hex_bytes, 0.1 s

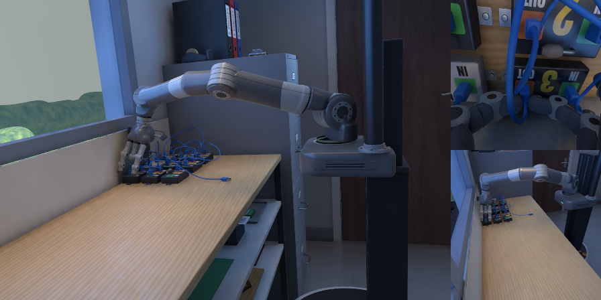R -383 328 1493, -24 97 0, -26 -7 -96, 6, tips 0 -16 158, 30 99 175, 0 12 160, -30 95 176. Base. Camera 378, -2 19 98, 100 9 0

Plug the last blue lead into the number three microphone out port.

7F98017E6800800800F258007E97F9800800800800819804800800800800800800
